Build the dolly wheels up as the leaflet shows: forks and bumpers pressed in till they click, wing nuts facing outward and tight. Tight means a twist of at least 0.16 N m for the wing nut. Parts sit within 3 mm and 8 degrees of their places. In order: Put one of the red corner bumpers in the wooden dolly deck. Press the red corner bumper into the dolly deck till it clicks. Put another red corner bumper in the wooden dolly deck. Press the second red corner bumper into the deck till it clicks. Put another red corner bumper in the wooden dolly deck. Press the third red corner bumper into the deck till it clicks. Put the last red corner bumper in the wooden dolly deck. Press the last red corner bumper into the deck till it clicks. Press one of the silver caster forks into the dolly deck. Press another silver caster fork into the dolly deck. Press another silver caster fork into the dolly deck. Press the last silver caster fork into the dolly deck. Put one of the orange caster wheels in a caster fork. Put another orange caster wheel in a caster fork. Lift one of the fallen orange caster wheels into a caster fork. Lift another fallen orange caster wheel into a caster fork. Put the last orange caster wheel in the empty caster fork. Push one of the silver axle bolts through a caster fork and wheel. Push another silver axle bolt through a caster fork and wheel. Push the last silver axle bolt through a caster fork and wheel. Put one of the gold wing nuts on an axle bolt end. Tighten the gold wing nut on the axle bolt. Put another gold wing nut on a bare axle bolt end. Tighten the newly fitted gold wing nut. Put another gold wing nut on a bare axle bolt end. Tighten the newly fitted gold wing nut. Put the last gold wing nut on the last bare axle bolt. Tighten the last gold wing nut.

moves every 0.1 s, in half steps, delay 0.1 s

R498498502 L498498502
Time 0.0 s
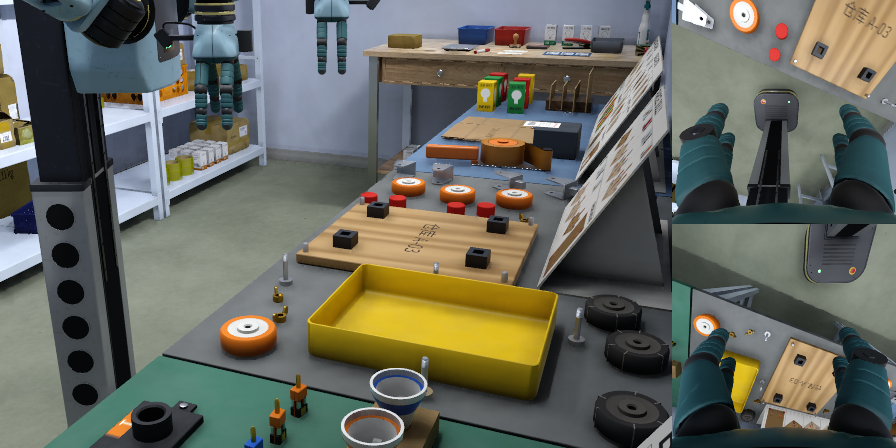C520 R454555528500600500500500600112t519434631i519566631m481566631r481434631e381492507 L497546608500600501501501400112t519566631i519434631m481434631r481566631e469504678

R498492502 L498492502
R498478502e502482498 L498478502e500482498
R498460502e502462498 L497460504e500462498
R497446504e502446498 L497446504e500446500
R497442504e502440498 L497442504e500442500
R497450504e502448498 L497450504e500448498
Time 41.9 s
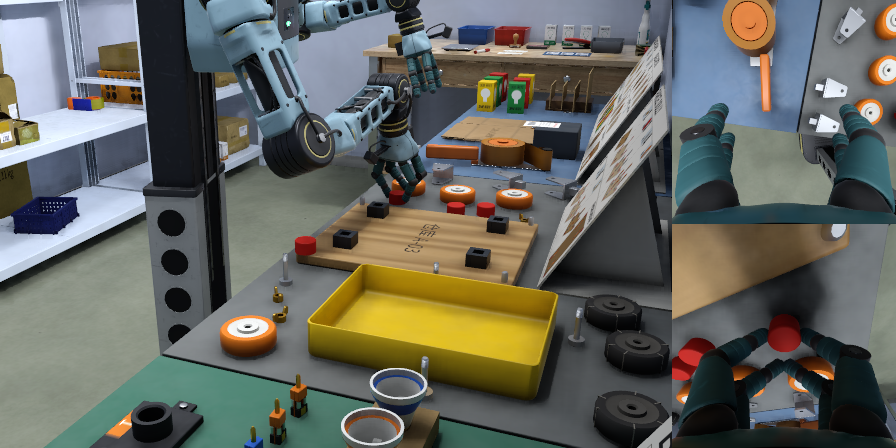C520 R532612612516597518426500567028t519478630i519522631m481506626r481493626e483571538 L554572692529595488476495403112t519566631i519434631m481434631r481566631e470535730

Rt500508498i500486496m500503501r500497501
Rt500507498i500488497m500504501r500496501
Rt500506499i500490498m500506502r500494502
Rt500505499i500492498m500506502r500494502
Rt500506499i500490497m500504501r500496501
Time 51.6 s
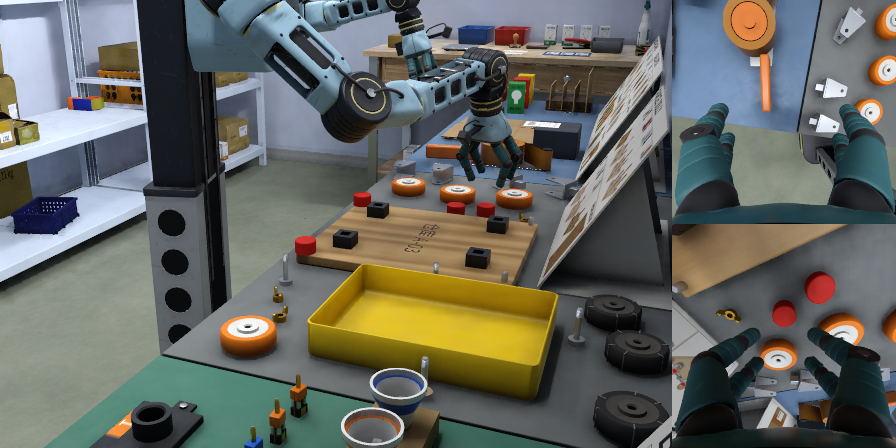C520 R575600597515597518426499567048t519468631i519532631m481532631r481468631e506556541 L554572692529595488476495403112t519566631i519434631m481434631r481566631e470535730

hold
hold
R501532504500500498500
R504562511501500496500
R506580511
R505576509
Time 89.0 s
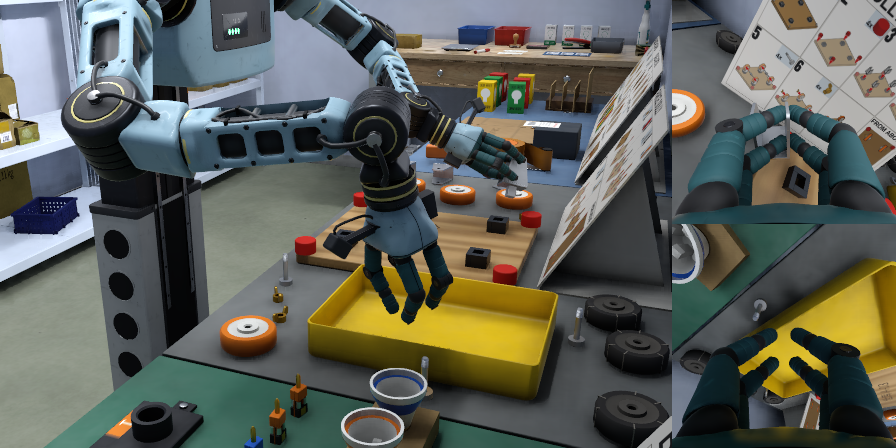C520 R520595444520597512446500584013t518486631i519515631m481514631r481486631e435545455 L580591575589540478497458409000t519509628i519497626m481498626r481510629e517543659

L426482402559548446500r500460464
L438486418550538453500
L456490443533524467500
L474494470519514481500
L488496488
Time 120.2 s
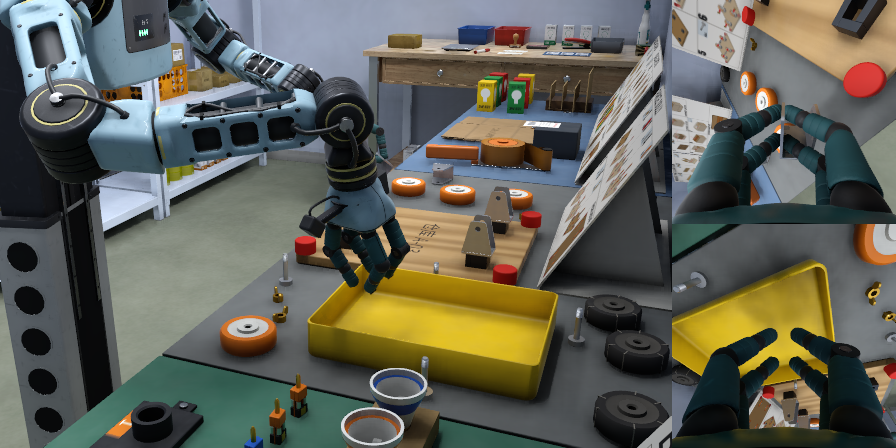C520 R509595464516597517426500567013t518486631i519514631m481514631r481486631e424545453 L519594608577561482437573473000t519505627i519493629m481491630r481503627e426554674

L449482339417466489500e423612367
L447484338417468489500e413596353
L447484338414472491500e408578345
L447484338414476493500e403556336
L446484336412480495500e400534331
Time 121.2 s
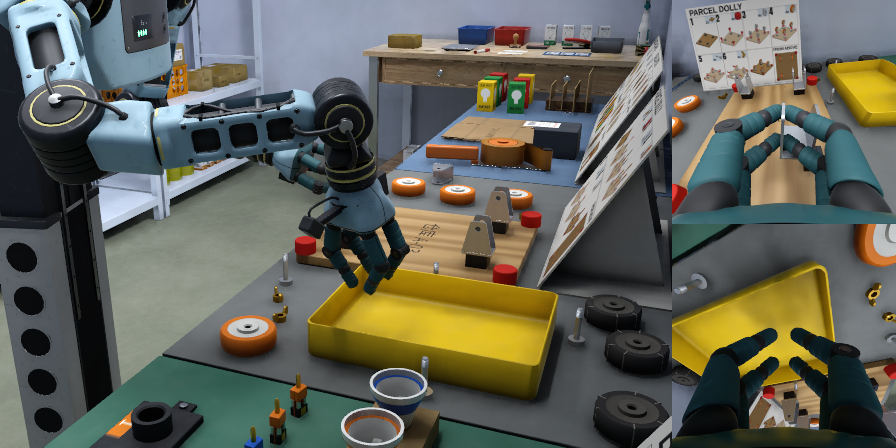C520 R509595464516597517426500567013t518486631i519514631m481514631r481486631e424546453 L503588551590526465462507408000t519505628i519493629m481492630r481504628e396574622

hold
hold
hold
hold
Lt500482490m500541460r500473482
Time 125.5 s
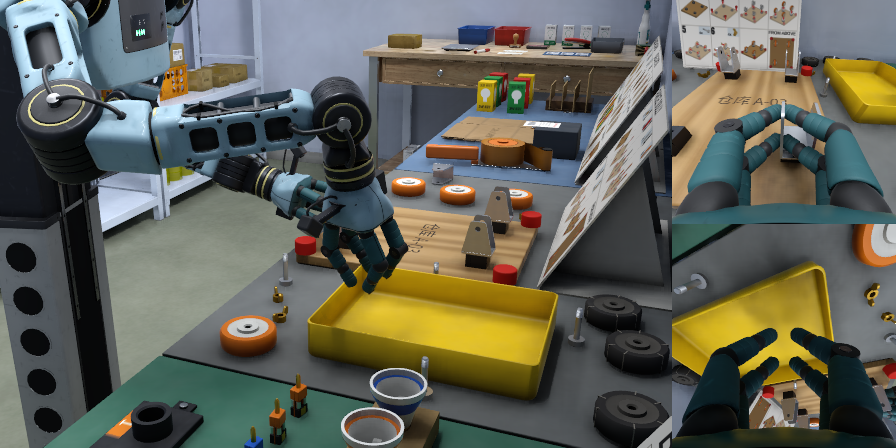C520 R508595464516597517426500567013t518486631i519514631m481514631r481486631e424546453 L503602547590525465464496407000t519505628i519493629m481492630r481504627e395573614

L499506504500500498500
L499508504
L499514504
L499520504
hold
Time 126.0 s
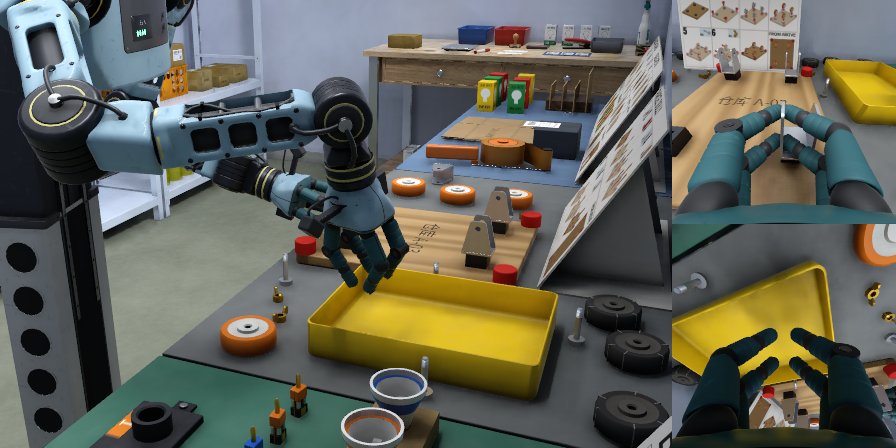C520 R509595464516597517426500567013t518486631i519515631m481514631r481486631e424546453 L503602547590524465464497407000t519505627i519493630m481492630r481504627e395573614

L499520504
hold
hold
hold
L499504504
L497490504
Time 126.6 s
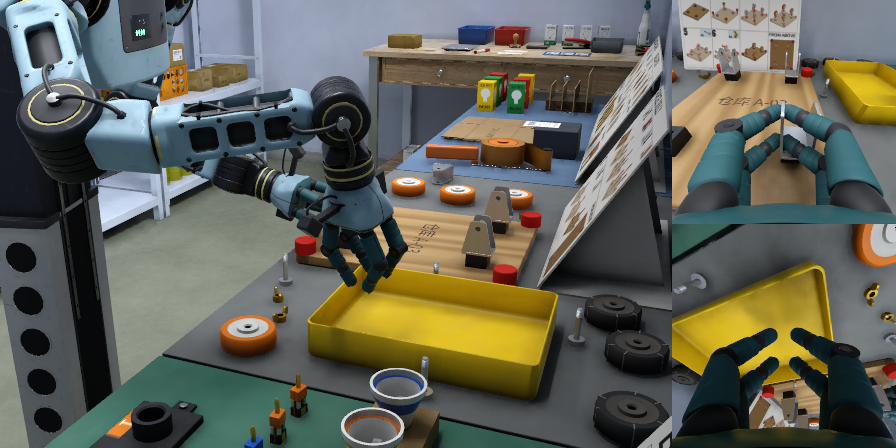C520 R508594464516597517426500567013t518486631i519514631m481514631r481486631e424546453 L503602547591524465464497407000t519505627i519493630m481492630r481503627e395573613

L497488504
hold
hold
hold
hold
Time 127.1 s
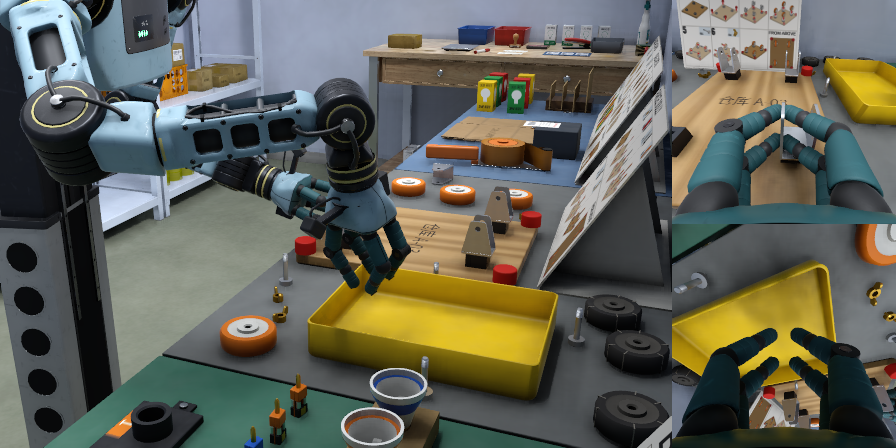C520 R509595464516597517426500567013t518486631i519515631m481514631r481486631e424546453 L503602547590525465465497407000t519505627i519493630m481492630r481504627e394573613

hold
L493498507t500488494i500521487m500522487r500482489
L489502508t501500500i500499500m500501500r500501500
Lt500502500i500498500m500498500r500502500
L487502508t500503500i500498500m500498500r500502500
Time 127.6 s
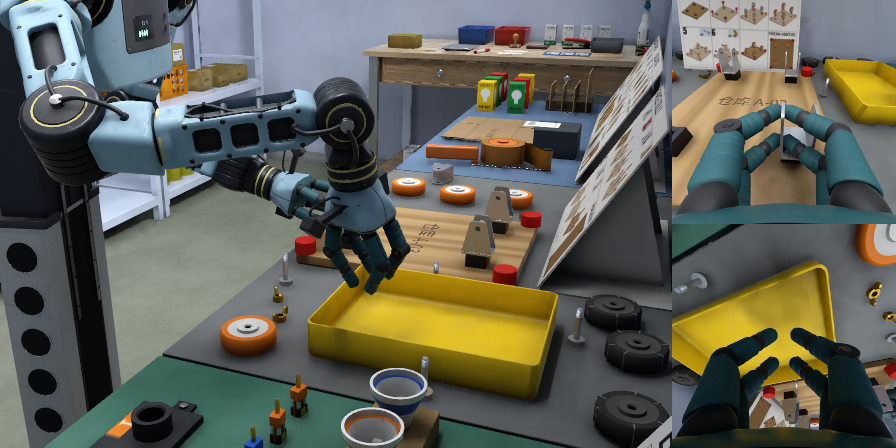C520 R509595464516597517426500567013t518486631i519514631m481514631r481486631e424545453 L502602547590524465464497407000t519507628i519491630m481490631r481506628e393572614

L478496513
L467486517
L461468518
L462452523502500500500
L485456544518502499500t500501501i500497500m500498500r500502501
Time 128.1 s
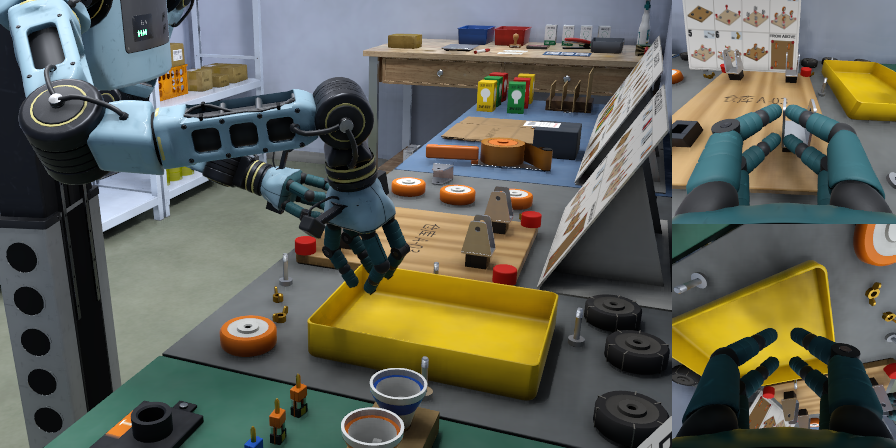C520 R509595464516597517426500567013t518486631i519514631m481514631r481486631e424546453 L497599549590525465464497407003t519509628i519490630m481489630r481507628e390571616

L515472573538506500500t500503501m500497500r500505502e532514586
L545490606561510499500t500505502i500496501m500497501r500506503e577524623
L564500627575514501500i500497501r500506503e606520643
L572504640582518504500t500503502e621504652
L575502645586522505500t500502501m500499500r500503501e625482648
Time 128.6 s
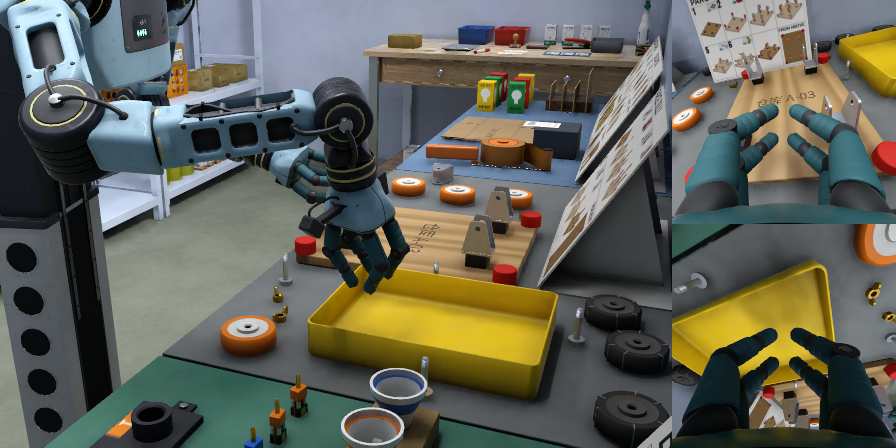C520 R509595464516597517426500567013t518486631i519515631m481514631r481486631e424546453 L504595568588536470459530414011t519514630i519486631m481486631r481513631e400573638

L573502646588526507500e626462644
L575502649588528509500i500499500e621442636
L576502651585530511500r500501500e616424627
L576502651585532513500
L576502651583536514500
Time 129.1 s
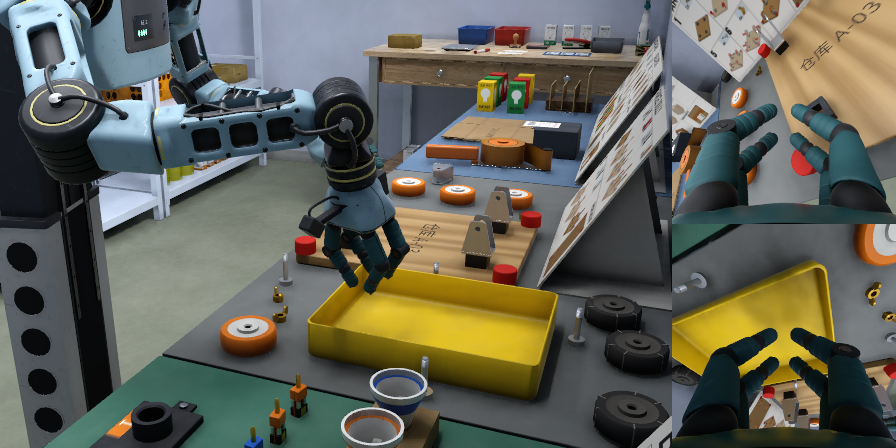C520 R509595464516597517426500567013t518486631i519514631m481514631r481486631e424546453 L517597594582553480445565448014t519515631i519485631m481485631r481515631e419566660

L576500651580538518500
L576500651572538519500
L576500651560534517500
L574502651541524512500
L574502651
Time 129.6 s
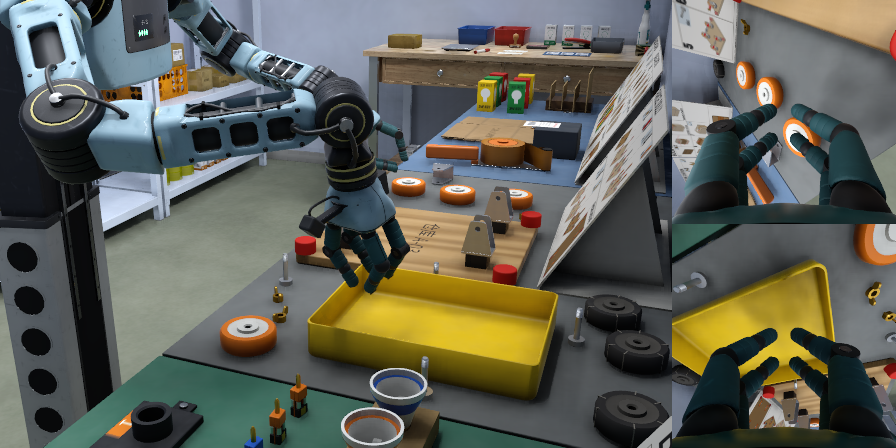C520 R509595464516597517426500567013t518486631i519515631m481514631r481486631e424545453 L532598623572569492431572499014t519515631i519485631m481485631r481515631e435548677

L572504650
L571504646
L560502626
L548500600
L527498563
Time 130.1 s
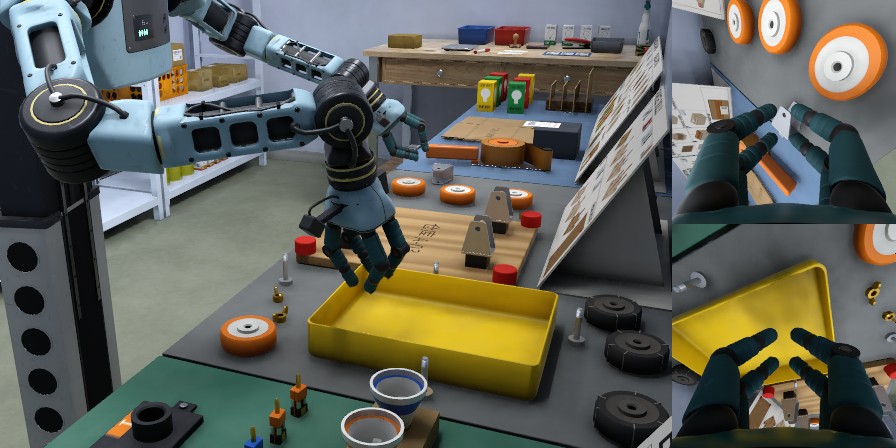C520 R509595464516597517426500567013t518486631i519514631m481514631r481486631e424545453 L546599650570571493429571506014t519515631i519485631m481485631r481515631e439538681

L513498532
hold
hold
hold
hold
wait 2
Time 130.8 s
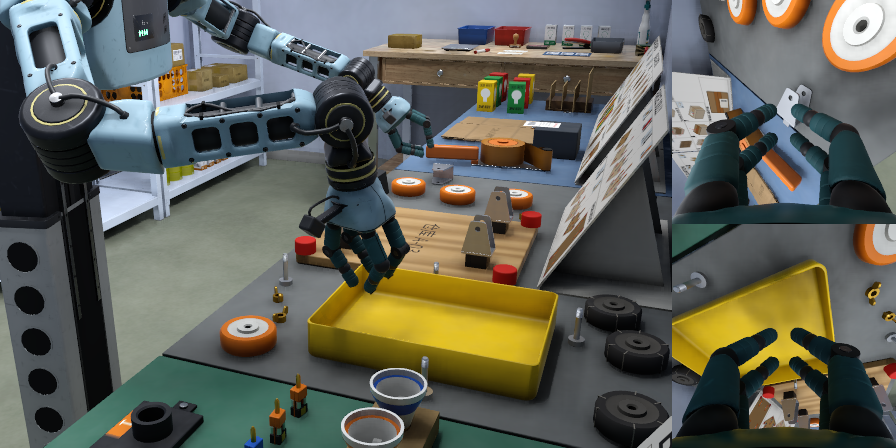C520 R509595464516597517426500567013t518486631i519514631m481514631r481486631e424545453 L549599656570571494430571506014t519515631i519485631m481485631r481515631e440536682

hold
L497500495
hold
L497500495
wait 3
L502526500t500504500i500496500m500496500r500504500
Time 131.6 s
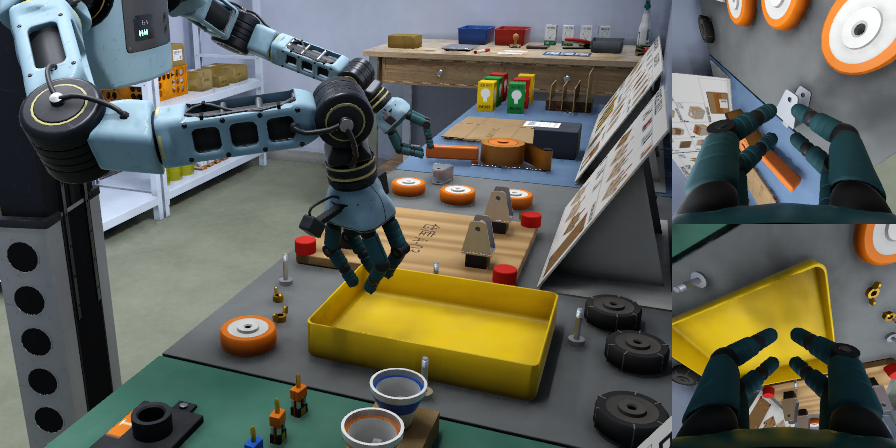C520 R509595464516597517426500567013t518486631i519515631m481514631r481486631e424545453 L548600656570571494430571506014t519515631i519485631m481485631r481515631e440537681

L510552501
L518566501
L526560500e532534464
L531540499
L533522497
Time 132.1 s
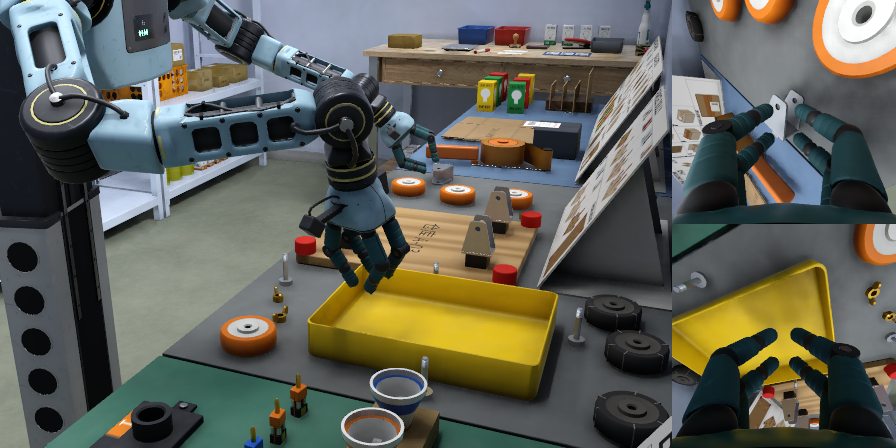C520 R509595464516597517426500567013t518486631i519514631m481514631r481486631e424545453 L552609656570571493430571506021t519519631i519481631m481481631r481519631e443542677

L525510496
L517504496
L508500499
hold
hold
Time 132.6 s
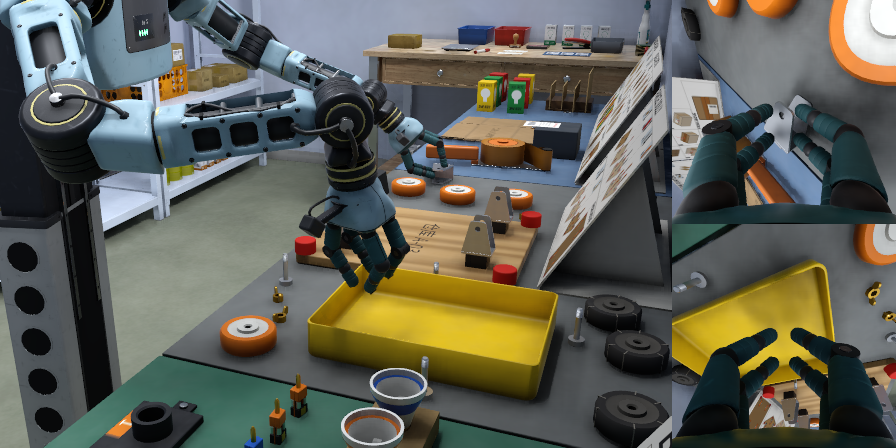C520 R509595464516597517426500567013t518486631i519514631m481514631r481486631e424545453 L556611655570571493430571506022t519519631i519481631m481481631r481519631e447544673

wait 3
Lt500496500i500505500m500505500r500495500
hold
Lt500496500r500495500
Lt500495500i500505500m500505500r500495500
Li500505500m500505500r500495500
Lt500495500i500505500r500495500
Lt500499500i500501500m500501500r500499500
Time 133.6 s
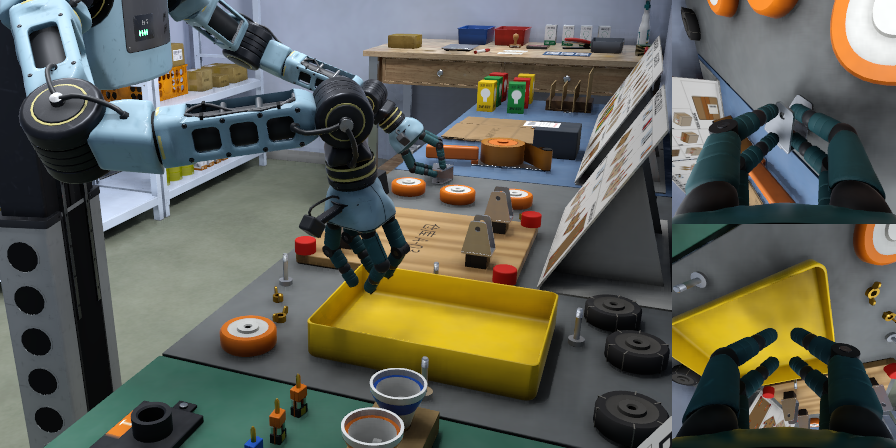C520 R509595464516597517426500567013t518486631i519515631m481514631r481486631e424545453 L556611655570571494430571506010t519513631i519487631m481487631r481513631e447544673

Lt500489495i500518492m500518492r500483492
Lt500478487i500533478m500533478r500467478
Lt500471480i500542466m500542466r500459466
L496498499t500474483i500539469r500463470
L494496501i500537470r500465472
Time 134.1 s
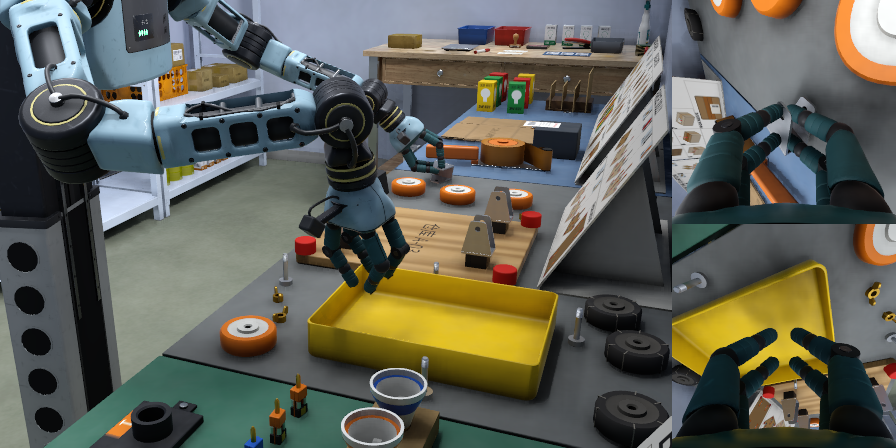C520 R509595464516597517426500567013t518486631i519515631m481514631r481486631e424545453 L557610655571570494430572506000t519508629i519492629m481490630r481506629e447544673

L494486501t500477485
L496470501i500536471
L496456499i500535472r500467473
L498442500t500479487i500536471m500540467r500469475
L498442500t500481489i500537469m500540466r500471477
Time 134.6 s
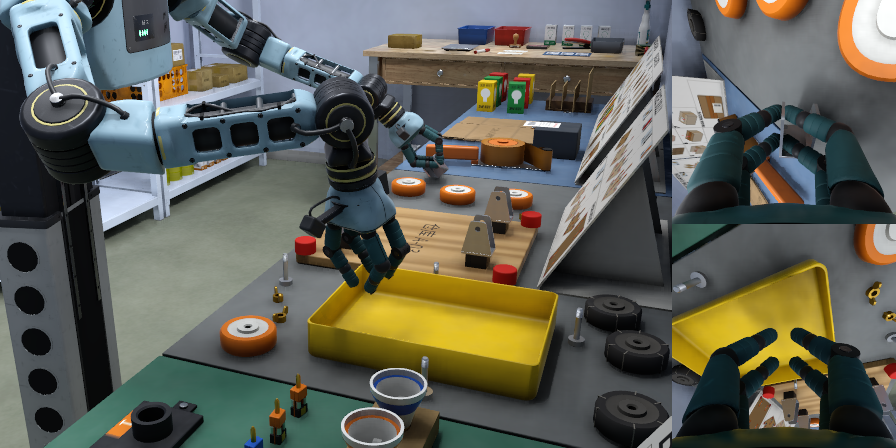C520 R509595464516597517426500567013t518486631i519514631m481514631r481486631e424545453 L556606656571570494430571506000t519505626i519493629m481491630r481503627e446541676

hold
L496478499
hold
hold
hold
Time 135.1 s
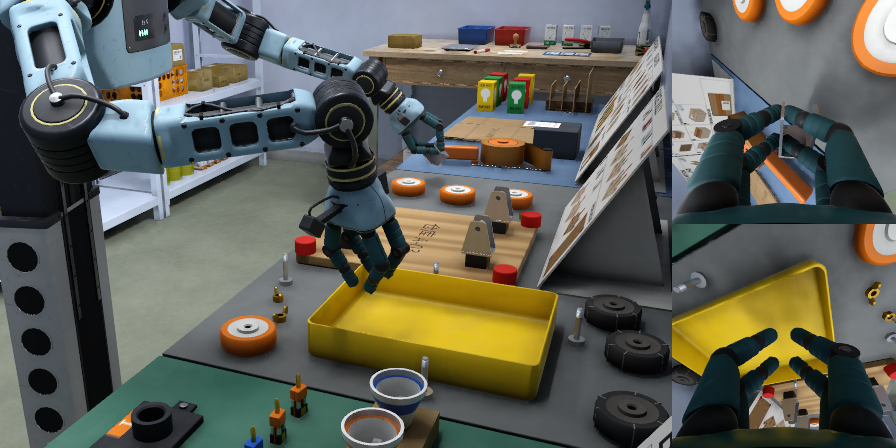C520 R509595464516597517426500567013t518486631i519514631m481514631r481486631e424545453 L556600656570571494430571506000t519505627i519493629m481491630r481503627e446539677

Lm500541465r500471479
hold
L512484490494496497500
L536462475481488493500
L556440448463478488500
L565422417447470486500
L544424383438468485500t500482490i500537468m500541464
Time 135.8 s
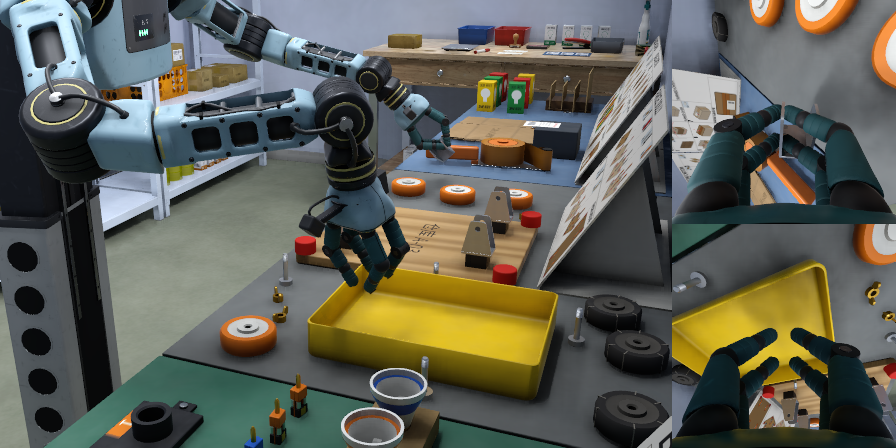C520 R509595464516597517426500567013t518486631i519514631m481514631r481486631e424545453 L561596653573568491431573497000t519505627i519493629m481491630r481503627e448541675

L507438357432468484500
L465462341429468485500
L434478336427470485500
L415490340425472487500
L402498348423474488500
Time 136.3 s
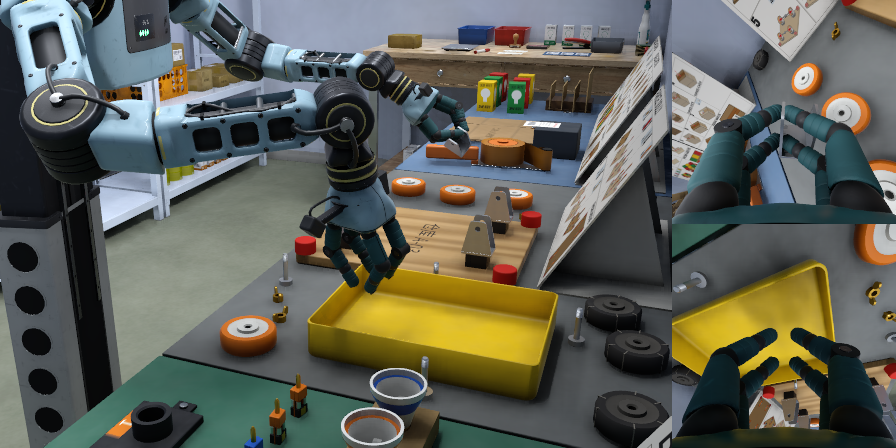C520 R509595464516597517426500567013t518486631i519514631m481514631r481486631e424545453 L562585626581555480443567452000t519505627i519493629m481491630r481503627e447551667

L390504356423476490500m500541463r500472480
L379508366422480492500
L364510384422482494500
L348514406422484496500e328548405
L351514431428488497500
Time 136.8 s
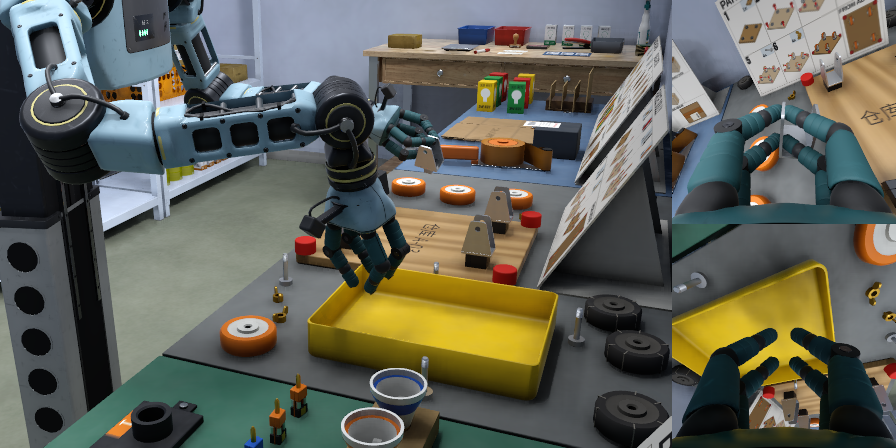C520 R509595464516597517426500567013t518486631i519515631m481514631r481486631e424545453 L539586595588535468457531415000t519505627i519493629m481491630r481503627e418573646

L372512452439492499500
L407508470458494500500t500482490i500537467m500541461
L448506482
hold
L492502497496500499500
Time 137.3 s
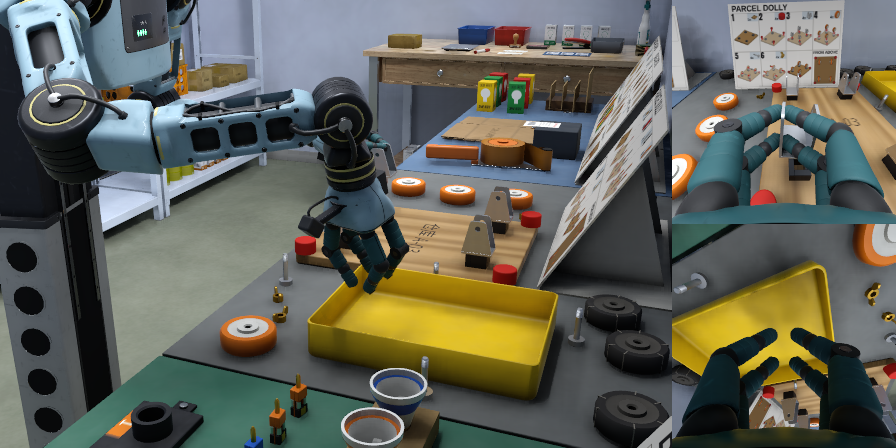C520 R509595464516597517426500567013t518486631i519515631m481514631r481486631e424545453 L519587587590524464462502407000t519505627i519493629m481491630r481503627e399573638

hold
hold
L496498501t500482491r500473481
hold
hold
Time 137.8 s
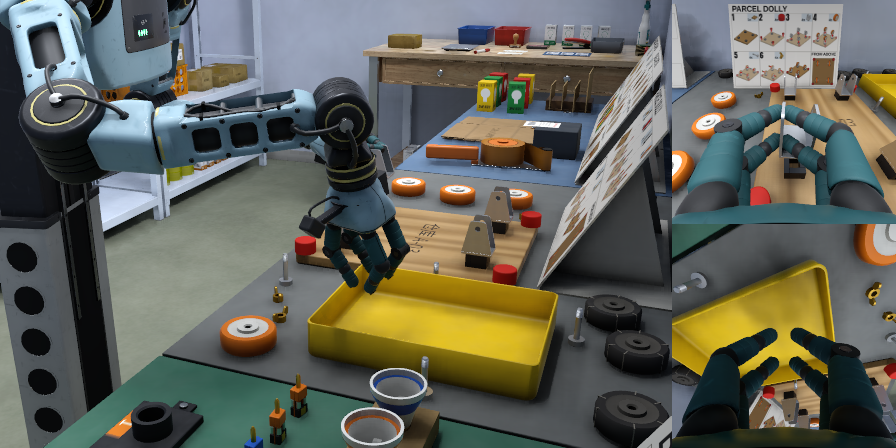C520 R509595464516597517426500567013t518486631i519514631m481514631r481486631e424545453 L518588587590523463462500407000t519505627i519493629m481491630r481503627e398573638

hold
L498526498497496506500
L499550496494492511500i500538466m500541460r500473482
L499562496494492513500
L498556498496494512500
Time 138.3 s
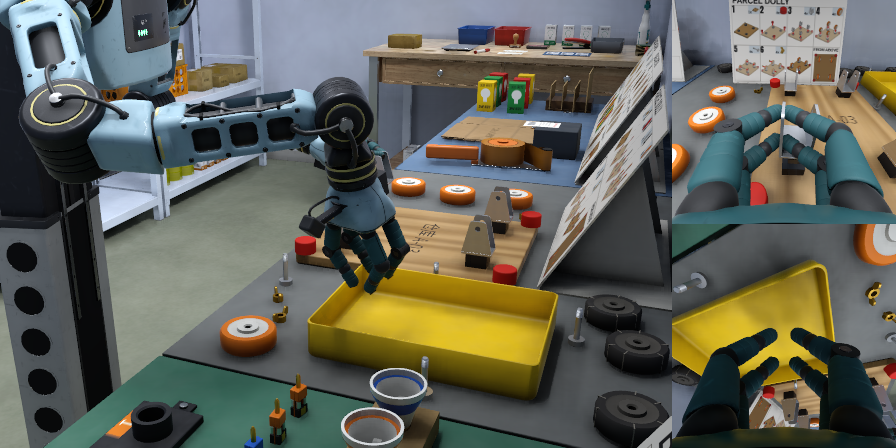C520 R509595464516597517426500567013t518486631i519514631m481514631r481486631e424545453 L518592586590525465464498407000t519505627i519493629m481491630r481503627e398573636

L496546499
L496542501
L496542501
L498550500t500483491m500541459r500473483
L498530500
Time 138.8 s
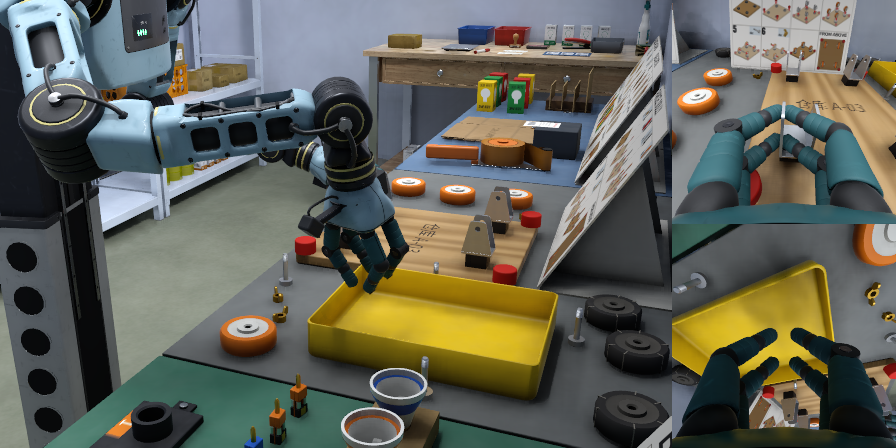C520 R509595464516597517426500567013t518486631i519514631m481514631r481486631e424545453 L518601586590528466466495406000t519505628i519493629m481491630r481503627e398574632

L496522501
Lt500479486i500536470m500538469r500468473
hold
hold
hold
